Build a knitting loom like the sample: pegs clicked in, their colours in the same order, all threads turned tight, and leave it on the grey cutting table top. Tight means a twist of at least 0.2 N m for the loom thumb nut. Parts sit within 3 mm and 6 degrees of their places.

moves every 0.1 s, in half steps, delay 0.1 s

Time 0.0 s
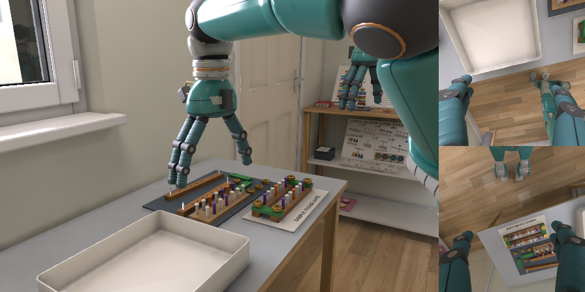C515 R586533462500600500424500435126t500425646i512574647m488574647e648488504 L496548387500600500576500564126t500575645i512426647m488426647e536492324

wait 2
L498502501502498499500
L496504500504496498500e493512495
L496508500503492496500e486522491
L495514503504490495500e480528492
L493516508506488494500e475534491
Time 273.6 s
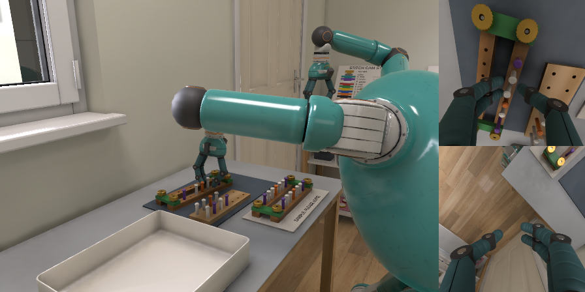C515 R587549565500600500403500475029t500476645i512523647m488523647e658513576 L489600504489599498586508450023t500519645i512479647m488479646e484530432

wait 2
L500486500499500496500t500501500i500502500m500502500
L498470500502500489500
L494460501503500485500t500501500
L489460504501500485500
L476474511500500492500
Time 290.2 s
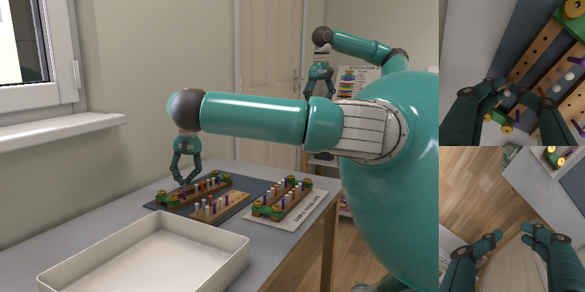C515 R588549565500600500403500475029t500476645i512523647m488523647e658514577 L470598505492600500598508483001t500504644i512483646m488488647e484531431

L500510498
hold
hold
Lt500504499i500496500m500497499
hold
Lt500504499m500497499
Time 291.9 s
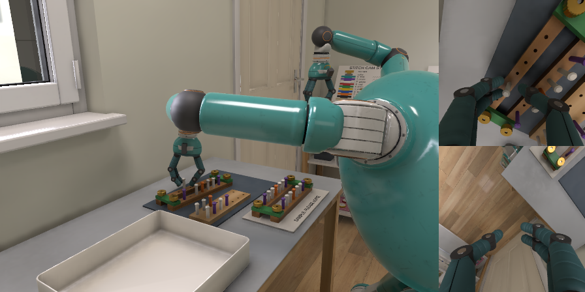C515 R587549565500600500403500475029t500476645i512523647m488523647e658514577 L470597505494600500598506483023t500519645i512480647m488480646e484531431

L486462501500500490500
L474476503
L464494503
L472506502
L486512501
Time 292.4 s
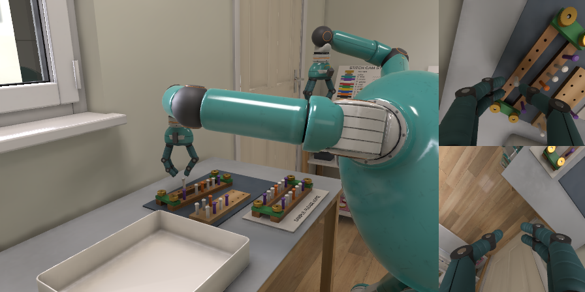C515 R587549565500600500403500475029t500476645i512523647m488523647e658514577 L464591505500600500599500483022t500520645i512481646m488481646e484530434

L496510501
L502508500
L504508499
L502510498
L502514498
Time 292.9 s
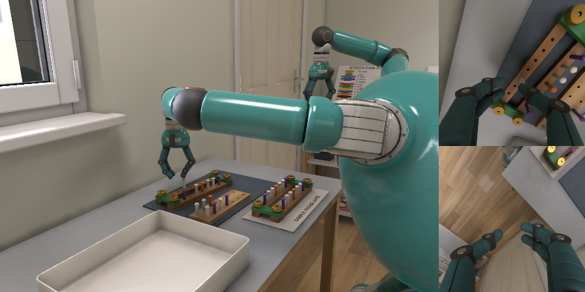C515 R588549565500600500403500475029t500476645i512523647m488523647e658514577 L463593505500600501599500483021t500519645i512481646m488481646e484531434

L502516498t500502501
L502516498t500504502
L502518498
Lt500506503
L500516498498500500500t500507503
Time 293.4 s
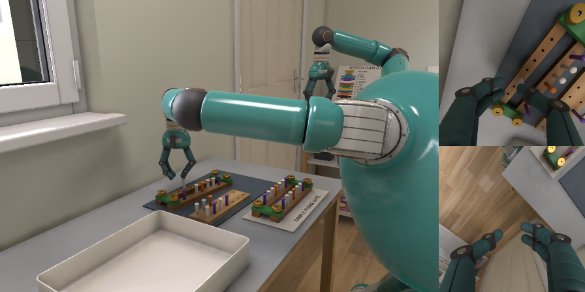C515 R588549565500600500403500475029t500476645i512523647m488523647e658514577 L464594505500600501599500483019t500517644i512481646m488481646e484532433

hold
hold
Lt500505502
L502508498t500503501
L509492492t500498499i500502499m500502499
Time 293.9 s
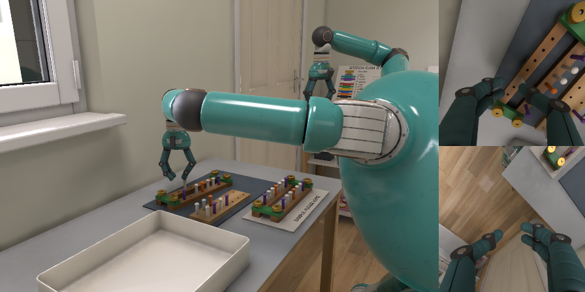C515 R588549565500600500403500475029t500476645i512523647m488523647e658514577 L464594505500600500599500483022t500520645i512481646m488481646e484532433

L521478483500502500500t500493498i500505499m500505499
L548476466500508500500t500489496i500508498m500508498
L575490448500510500500t500491497i500507498e489474433
L588498439500510500500t500505502i500497501m500498501e490480431
L589500437500512498500i500495502m500495502e493486436
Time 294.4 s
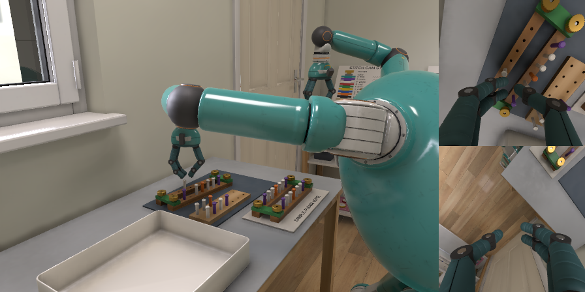C515 R587549565500600500403500475029t500476645i512523647m488523647e658513576 L476591496499600500597501478005t500510642i512488645m488488645e482527420

L591500437500512498500
L589500437500510498500
L580502443500510498500
L566506454500508498500
L540510474
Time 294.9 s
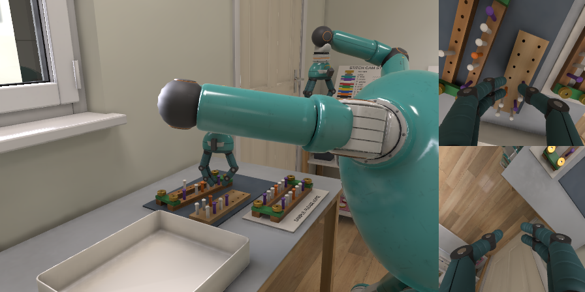C515 R587549565500600500403500475029t500476645i512523647m488523647e658513576 L500591480499600501595501467019t500519645i512483647m488483647e481525407

L514514491498502498500
L502512498
L500508500
hold
hold
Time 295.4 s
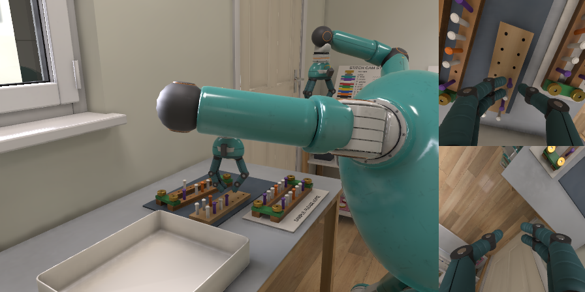C515 R587549565500600500403500475029t500476645i512523647m488523647e658513577 L503594477500600500594500466019t500519645i512483647m488483647e481526407

hold
L500518500
L500536500
L500534500
L498522500
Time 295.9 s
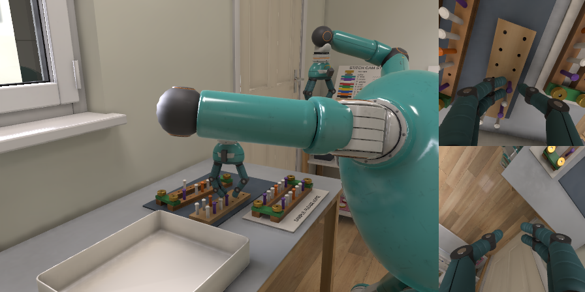C515 R587549565500600500403500475029t500476645i512523647m488523647e658513577 L503599477500600500594500466019t500519645i512483647m488483647e481529408

L500512500e500496502
Le500496498
L500500500
hold
hold
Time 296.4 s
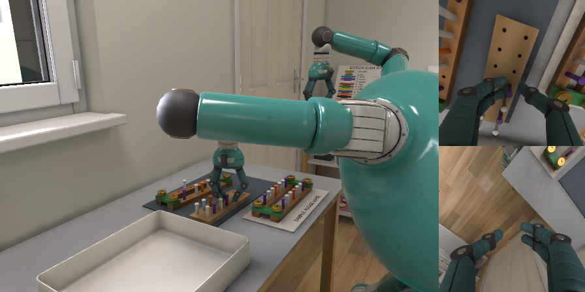C515 R587549565500600500403500475029t500476645i512523647m488523647e658513577 L503601477500600500594500466019t500519645i512483647m488483647e481529408

hold
L500500498
L498500498
L498500498
hold
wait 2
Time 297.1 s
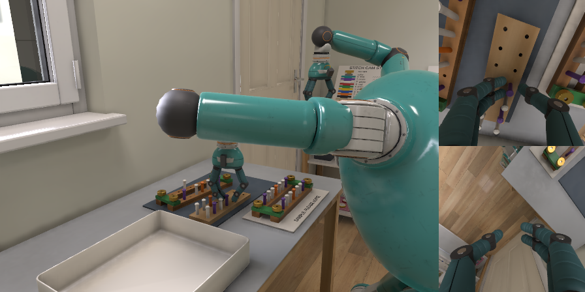C515 R587549565500600500403500475029t500476645i512523647m488523647e658513577 L503601477500600500594500466019t500519645i512483647m488483647e481529407

hold
Lt500494500m500505499
hold
Lt500494500m500505499
Lt500493499m500505499
Lt500493498m500505499
Lt500494499m500505499
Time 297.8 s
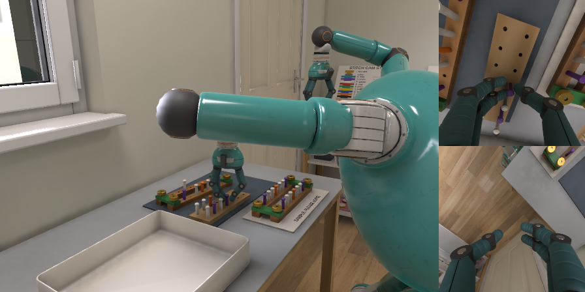C515 R587549565500600500403500475029t500476645i512523647m488523647e658513577 L503601477500600500594500466006t500509645i512483647m488489646e481529407

Lt500494498m500505499
Lt500492498
Lm500505499
Lt500493497m500506498
Lm500507497
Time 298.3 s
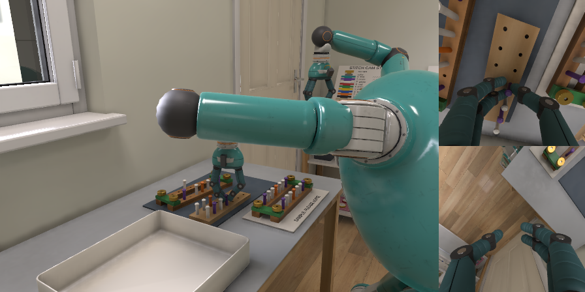C515 R587549565500600500403500475029t500476645i512523647m488523647e658513576 L503601477500600500594500466003t500505645i512483647m488488647e481529407

Lt500495497m500508497
L500498500
L502488500
L502474500
L500454500
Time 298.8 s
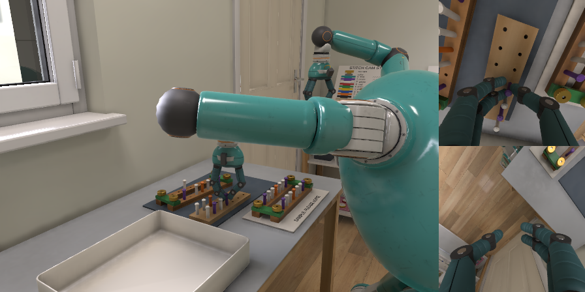C515 R587549565500600500403500475029t500476645i512523647m488523647e658513576 L503598477500600500594500466003t500505644i512483647m488489646e481528407

L494438501
L470444514498500502500
L442458528499500504500
L422478536497500507500e502490528
L410494541498500509500e502496538
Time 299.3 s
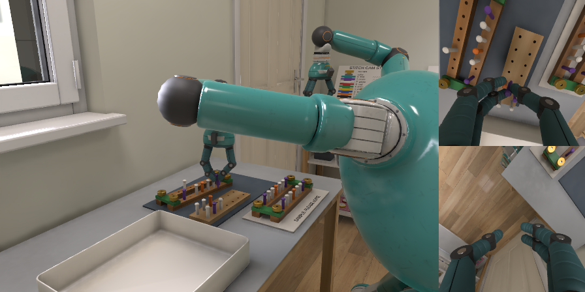C515 R587549565500600500403500475029t500476645i512523647m488523647e658513576 L492585482497600499594502466002t500505644i512483647m488489646e482522409

L405500544498500509500e500504543
L405502544498500509500e501508545
L405500544498500511500
L412506538496500511500
L438524527
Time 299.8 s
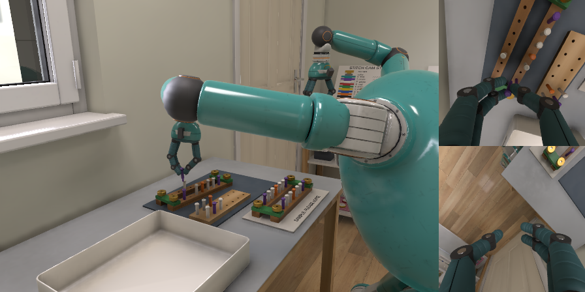C515 R587549565500600500403500475029t500476645i512523647m488523647e658513576 L466586494490599496594508466002t500505644i512483647m488489646e482524422

L468540515
L489536504501500504500
L498520502
L500510500
hold
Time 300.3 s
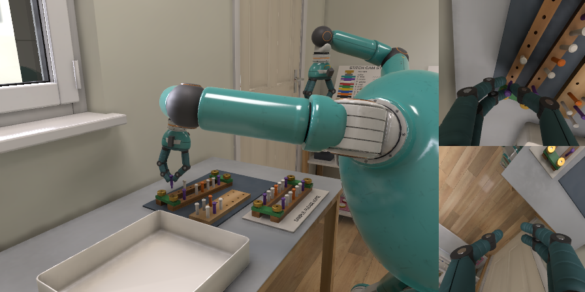C515 R587549565500600500403500475029t500476645i512523647m488523647e658513576 L462593496488599496594510466002t500505644i512483647m488489646e482528425

L500502500
hold
hold
L500510500502502502500
L502520500505502503500
L502520500
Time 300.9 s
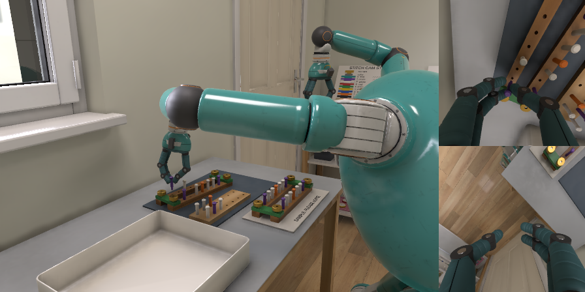C515 R587549565500600500403500475029t500476645i512523647m488523647e658513576 L462595496486599498593512466002t500505644i512483647m488489646e482529424

L500512500
hold
L500502500
hold
hold
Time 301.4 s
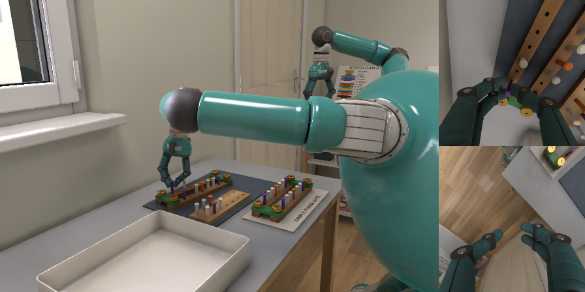C515 R587549565500600500403500475029t500476645i512523647m488523647e658513576 L462597496486599498593512466002t500505644i512483647m488489646e482530424

hold
L500502500
L500506500
L502508500
L500506500
L500504498
hold
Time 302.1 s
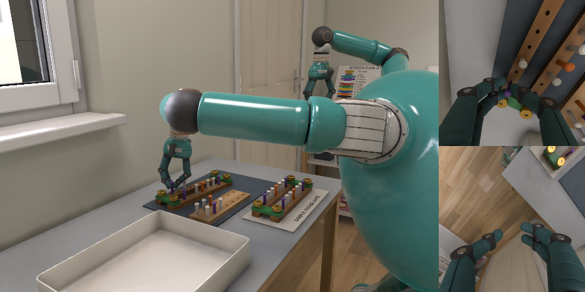C515 R587549565500600500403500475029t500476645i512523647m488523647e658513576 L462598496486599498593512466002t500505644i512483647m488489646e482531424

hold
hold
L500506500
L500508500
L500508500
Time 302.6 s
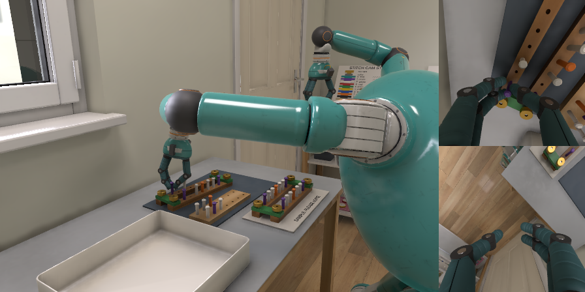C515 R587549565500600500403500475029t500476645i512523647m488523647e658513577 L462598495486599498593512466002t500505644i512483647m488488646e482531424

L500510500
hold
hold
hold
Lt500506500i500496500m500497499
Lt500504499
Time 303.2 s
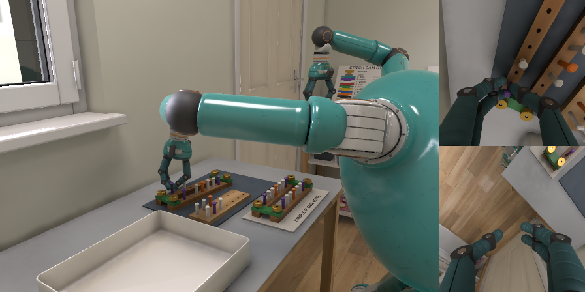C515 R588549565500600500403500475029t500476645i512523647m488523647e658513577 L462599495486599498593513466002t500505643i512483647m488488646e482531424

Lt500504499m500497499
Lt500506501m500495500
Lt500509502m500494501
Lt500510503m500494501
Lt500506502
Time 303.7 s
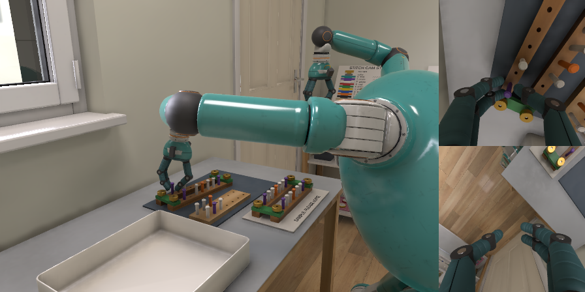C515 R587549565500600500403500475029t500476645i512523647m488523647e658513576 L462600495486599498593512466017t500515644i512479647m488482646e482532424

hold
hold
L498478500502500491500t500501500i500502500m500501500
L496458501502500481500
L480458504502500481500t500501500
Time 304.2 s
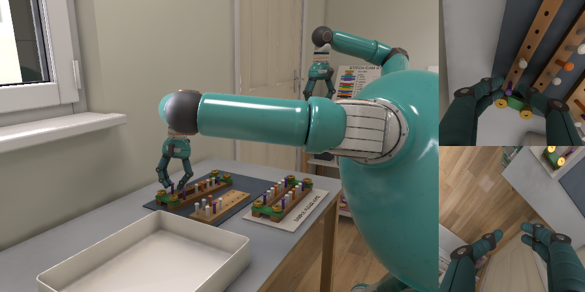C515 R587549565500600500403500475029t500476645i512523647m488523647e658513577 L461595495493600499594506466022t500519646i512480647m488480646e482530424

L467472509501500485500
L469490506500500492500
L480506504
L490510502
L494508499
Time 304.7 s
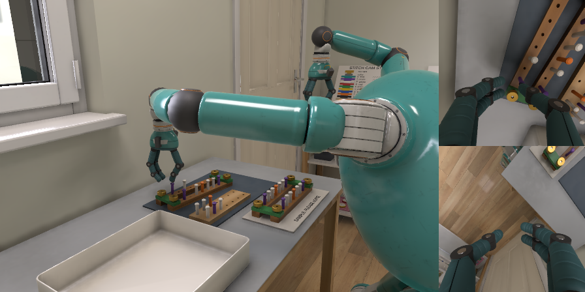C515 R587549565500600500403500475029t500476645i512523647m488523647e658513577 L455593497500600500594500466022t500520646i512481647m488481646e483531428

L498508498
L500512498t500501500
L500514498
L500516498
L502518498t500503502
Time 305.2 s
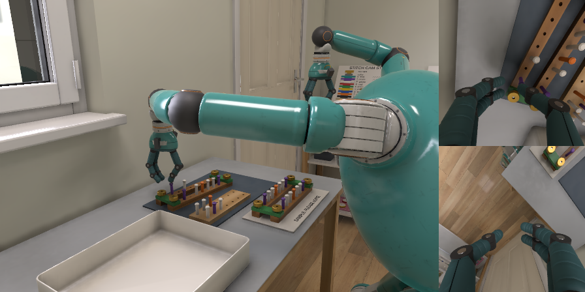C515 R588549565500600500403500475029t500476645i512523647m488523647e658513577 L455593497500600500594500466020t500517644i512481647m488481646e483532428

L502518498t500504502
Lt500506503
L500518498
Lt500507503
Lt500508503
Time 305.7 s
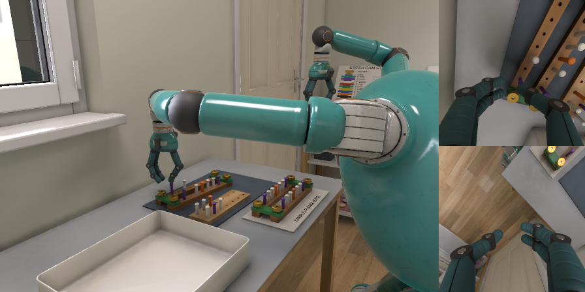C515 R588549565500600500403500475029t500476645i512523647m488523647e658513576 L456593497500600500594500466020t500518644i512481647m488481646e483532428

hold
hold
hold
Lt500504502
L503504495t500499500i500501500
